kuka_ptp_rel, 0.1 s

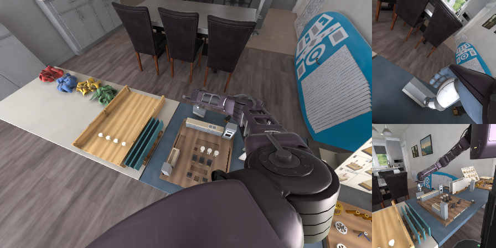R joints 51 41 -75 64 28 -66 97, 563 -342 109, 0 1 -100, 56 -83 -1, 31, tips 12 18 104, 20 61 105, 5 61 105, -8 34 55, -18 33 50. Torso joints 802. Base. Head -25 58. Camera 115 -32 748, 48 -22 -85, -42 -91 0

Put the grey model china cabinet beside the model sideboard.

PTP_REL {A1 0.08, A2 -0.17, A3 0.04, A4 -0.37, A5 0.03, A6 0.01, A7 -0.18}
GRIP(30.8)
